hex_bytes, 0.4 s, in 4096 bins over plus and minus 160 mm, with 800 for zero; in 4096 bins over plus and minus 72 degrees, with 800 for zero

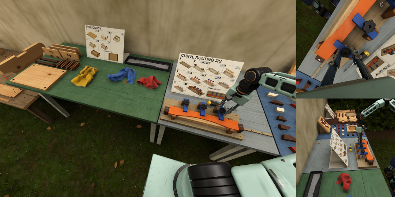R 465 613 379, 0 100 1, -62 -1 78, 35. Base. Camera 1528, 0 79 61, 100 0 0

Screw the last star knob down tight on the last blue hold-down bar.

7FA8038027FD7FDDAADB9800800800
